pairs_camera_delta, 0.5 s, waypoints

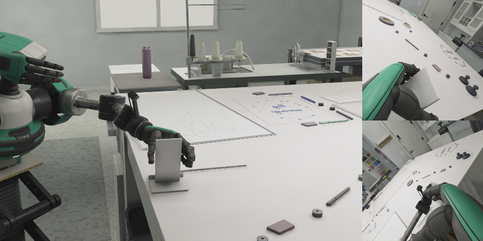R -368 -150 1265, 67 6 74, 71 25 -66, 96, tips 15 -12 123, 21 106 124, 4 106 125, -13 107 122, -28 104 102. L -26 100 1202, 16 64 -75, -99 5 -16, 88, tips 15 5 124, 21 -98 125, 4 -99 125, -12 -99 122, -27 -97 106. Camera 1446, -1 -96 -27

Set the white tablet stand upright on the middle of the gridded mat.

R: position x=+0 y=+0 z=+1 rotation rx=-0.4 ry=+0.2 rz=-0.6 thumb thumb_x=+0 thumb_y=+0 thumb_z=+0 index index_x=+0 index_y=+0 index_z=+0 ring ring_x=+0 ring_y=+0 ring_z=+0 | L: position x=+0 y=+1 z=+0 rotation rx=-0.2 ry=-0.1 rz=-0.1 grip=-1 thumb thumb_x=+0 thumb_y=-3 thumb_z=+0 index index_x=+0 index_y=+2 index_z=+0 middle middle_x=+0 middle_y=+3 middle_z=+0 ring ring_x=+0 ring_y=+3 ring_z=+0 little little_x=+0 little_y=+7 little_z=+2
